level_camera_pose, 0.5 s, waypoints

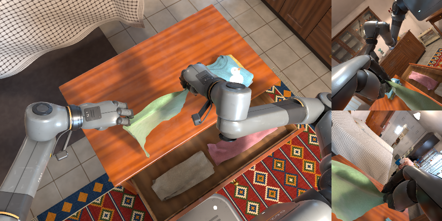R 62 739 360, -11 98 18, -49 -21 84, 0, tips 15 48 120, 24 56 125, 6 54 124, -13 50 121. L -127 738 250, 39 90 21, -89 42 -15, 0, tips 13 -49 120, 24 -52 123, 6 -59 126, -13 -50 121. Base. Camera 1834, -1 93 36, 100 1 0
R515685340489598518451479584000t500500500i500500500m500500500r500500500 L468685312539590521411542485000t500500500i500500500m500500500r500500500 B500500500

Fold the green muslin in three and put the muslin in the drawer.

R516685340489597519451478584000t505522488i498481491m500491496r500501500 L468685313t509479488i498515493m500512494 B403500497
